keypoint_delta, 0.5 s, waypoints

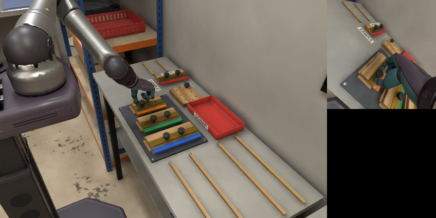R -86 651 893, 0 100 0, 75 0 66, 17, tips 15 24 125, 15 69 125, 6 43 74, -10 40 66, -21 39 59. Base. Camera 1552, 0 61 79, 100 0 0

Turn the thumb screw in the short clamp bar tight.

R500500500513500511487500489t502526493i503477493m500500498r500500498l500500499
